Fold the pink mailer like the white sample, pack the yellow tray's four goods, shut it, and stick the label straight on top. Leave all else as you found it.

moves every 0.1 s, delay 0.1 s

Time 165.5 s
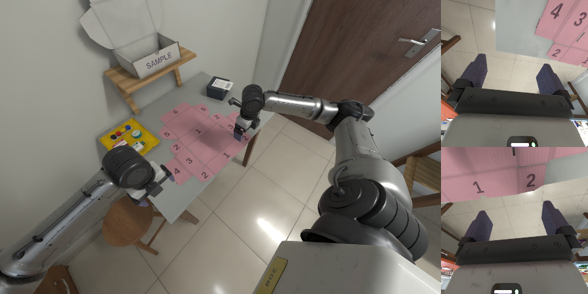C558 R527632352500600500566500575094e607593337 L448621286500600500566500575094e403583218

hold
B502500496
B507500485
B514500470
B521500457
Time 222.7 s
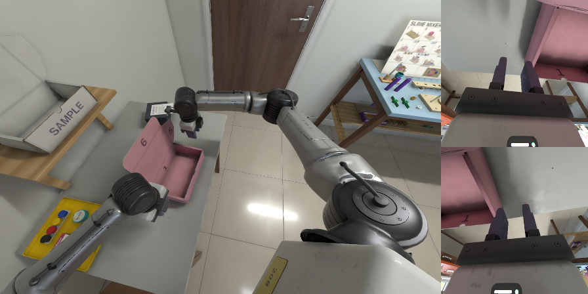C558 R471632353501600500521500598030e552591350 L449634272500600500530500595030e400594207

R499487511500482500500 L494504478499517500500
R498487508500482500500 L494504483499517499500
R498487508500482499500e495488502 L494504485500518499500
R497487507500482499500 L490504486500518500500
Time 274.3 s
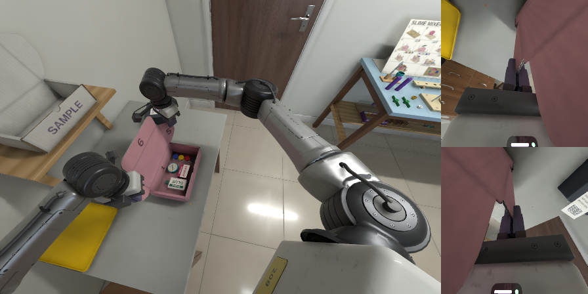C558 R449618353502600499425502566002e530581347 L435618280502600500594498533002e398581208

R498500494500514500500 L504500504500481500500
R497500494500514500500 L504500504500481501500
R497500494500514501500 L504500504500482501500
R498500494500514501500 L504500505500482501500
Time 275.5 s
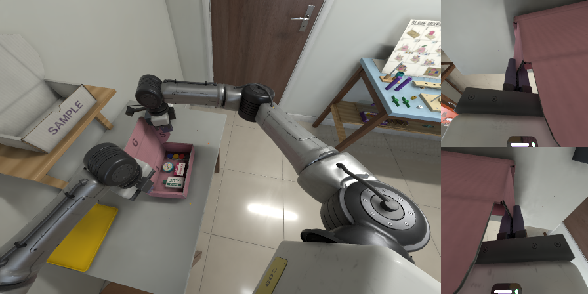C558 R446618345497600500481499598002e528584346 L440618286498600501539500592002e402583216

R498501493499514502500 L502501508501482502500e504498508
R498501492499514502500 L503501508501482502500e505499509
R498500492499514502500 L503501508501482503500e505501508
R498501492499514503500 L502502508502482503500
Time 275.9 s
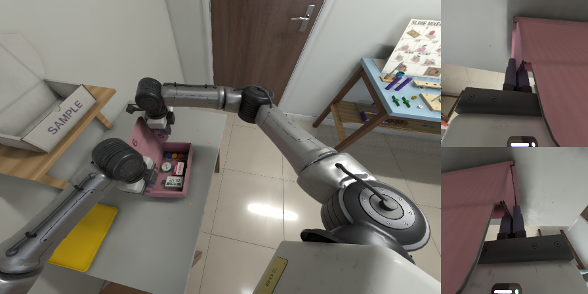C558 R445619342495600500502500600002e528585346 L442619290495600500512500599002e403582219

R498501493499513503500 L502502507502484503500
L502501504501490502500
R500500498500502500500
hold
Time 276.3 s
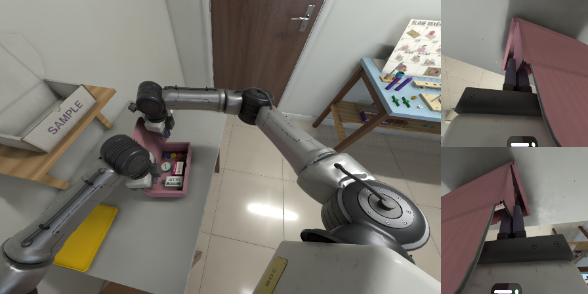C558 R445619339491600500519502598002e529587345 L442619292491600501489498599002e405583222

hold
R505504500500500507500e516503505 L505504501500500507500
R510509500499499514500 L510508501500500514500e508487515
R513511501500499516500 L513510501500501516500e509480517
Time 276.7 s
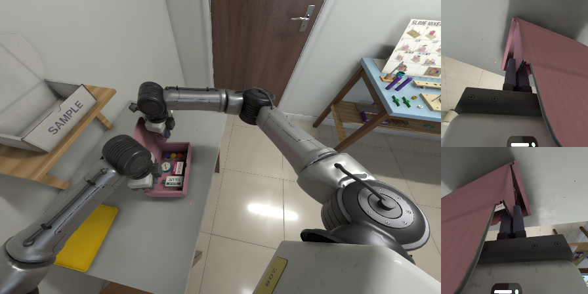C558 R445620339487599500520502598002e532588346 L443620292487599501489498599002e406583223

R512511500500498516500 L512511501500501516500e511483518
R509512500500498516500 L510511500500501516500e514485520
R509513500501498516500 L510512500500501516500e516483521
R509513501501497515500 L509512500500501516500e517488520
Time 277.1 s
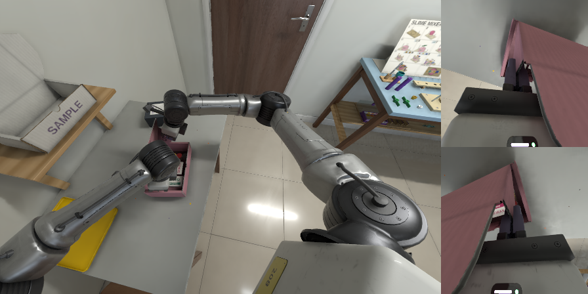C558 R450625339463593500517507598002e547594348 L448624292463593500491496599002e411575231

R508514501501496515500 L508513500500501516500e519488521
R507515501502496515500 L507514500499501516500e521487522
R506515501502497515500 L506514499499501516500e522493521
R505515501503496514500 L505514499499502515500
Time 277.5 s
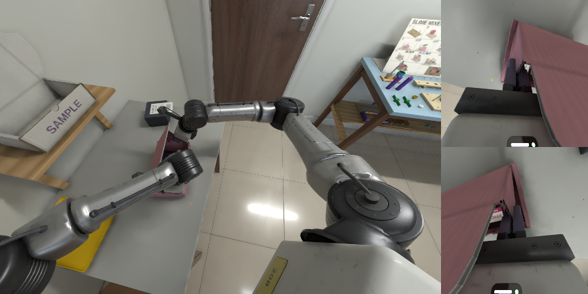C558 R453630340441581500511508599002e562600348 L451629292442581500493494600002e419568240

R504515501503496514500 L505514499499502515500
R503510500502497508500 L503509500499501509500
L501503501500500503500
hold
